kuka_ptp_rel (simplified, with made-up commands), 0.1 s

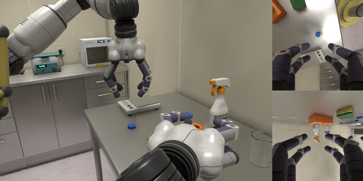R joints 70 38 -69 91 118 -30 -134, 866 3 156, 33 92 -23, -94 34 1, 71, tips 29 -53 235, 29 43 235, -29 43 235, -29 -44 235. L joints 135 34 -126 107 119 -86 65, 617 316 176, -2 20 -98, -99 -13 0, 75, tips 29 55 235, 29 -45 235, -29 -45 235, -29 45 235. Torso joints 591. Camera 767 -521 448, -14 94 -31, 99 13 -4

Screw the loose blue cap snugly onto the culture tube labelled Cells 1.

R: PTP_REL {A1 -0.17, A2 -0.45, A3 -0.03, A4 -0.35, A5 -0.20, A6 0.13, A7 -0.09}
R: GRIP(58.8)
R: SET_thumb({thumb_x 0.0, thumb_y 3.9, thumb_z 0.0})
L: PTP_REL {A1 -0.07, A2 0.12, A3 -0.06, A4 0.09, A5 -0.15, A6 0.06, A7 -0.01}
L: GRIP(59.5)
L: SET_thumb({thumb_x 0.0, thumb_y -5.0, thumb_z 0.0})
